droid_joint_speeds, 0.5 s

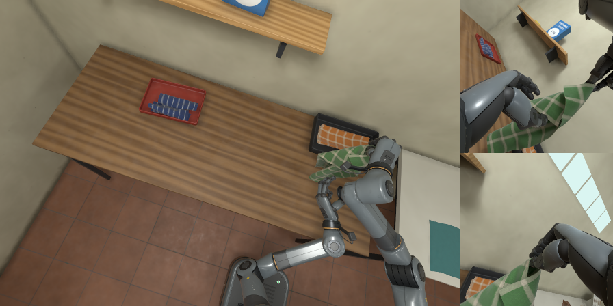R joints 85 10 -43 67 -2 -93 65, 726 38 487, 56 -19 -81, 77 -25 59, 0, tips 16 36 125, 24 49 124, 6 48 125, -14 42 56. L joints 21 12 -40 110 -58 -70 157, 606 58 339, 93 -37 6, -37 -93 1, 45, tips 17 -16 124, 26 -78 125, 6 -78 125, -13 -41 67. Torso joints 705. Base. Camera 291 490 1146, 35 0 -94, 30 -95 11

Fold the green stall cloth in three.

[0.00, 0.00, 0.00, 0.00, 0.00, 0.00, 0.00, 1.00, 0.000, 0.000, 0.000, 0.000, 0.000, 0.000, 0.000, 0.000, 0.000, 0.000, 0.000, 0.000, 0.00, 0.00, 0.00, 0.00, 0.00, 0.00, 0.00, 0.52, 0.000, 0.000, 0.000, 0.000, 0.000, 0.000, 0.000, 0.000, 0.000, 0.000, 0.000, 0.000, 0.000, 0.000, 0.000, 0.000]
